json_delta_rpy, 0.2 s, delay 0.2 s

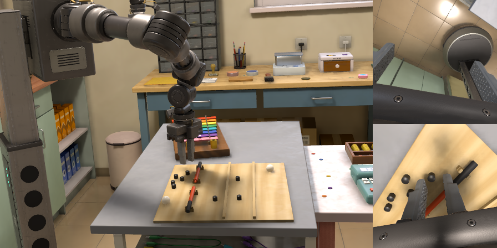R 309 -454 858, 0 0 -100, 96 29 0, 24. L 498 308 1155, 0 0 -100, -34 -94 0, 110. Base. Camera -386 -1871 1413, 43 86 -27, 89 -46 -7

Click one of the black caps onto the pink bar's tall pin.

{"right": {"position": {"x": -3.6, "y": -4.5, "z": -12.1}}}
